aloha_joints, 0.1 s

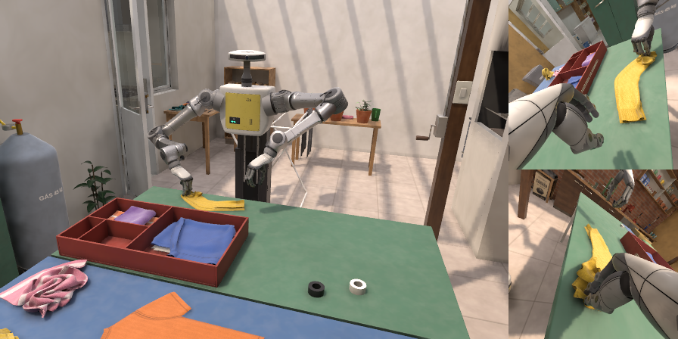R joints 24 50 -44 118 62 -55 -15, 528 -168 818, 3 5 -100, 37 93 6, 0, tips 17 40 135, 26 53 135, 9 55 136, -11 52 131. L joints 84 76 -111 124 46 -23 48, 578 229 953, 0 0 -100, -71 70 0, 31, tips 15 -27 134, 25 -74 135, 6 -75 135, -11 -75 131. Torso joints 758. Base. Camera 2098 689 1595, -90 -28 -34, -30 95 2
[1.474, 1.326, -1.944, 2.165, 0.807, -0.396, 0.842, 0.30, 0.015, -0.027, 0.134, 0.025, -0.074, 0.135, 0.006, -0.075, 0.135, -0.011, -0.075, 0.131, 0.416, 0.880, -0.760, 2.061, 1.077, -0.957, -0.264, 0.00, 0.017, 0.040, 0.135, 0.026, 0.053, 0.135, 0.009, 0.055, 0.136, -0.011, 0.052, 0.131, 0.758, 0.000, 0.000, 0.000]

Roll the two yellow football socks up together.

[1.474, 1.327, -1.944, 2.166, 0.807, -0.397, 0.842, 0.30, 0.015, -0.028, 0.134, 0.025, -0.075, 0.135, 0.006, -0.075, 0.135, -0.011, -0.074, 0.131, 0.435, 0.880, -0.767, 2.062, 1.080, -0.987, -0.244, 0.00, 0.022, 0.077, 0.118, 0.019, 0.034, 0.126, 0.005, 0.041, 0.129, -0.011, 0.052, 0.131, 0.758, 0.000, 0.000, 0.000]
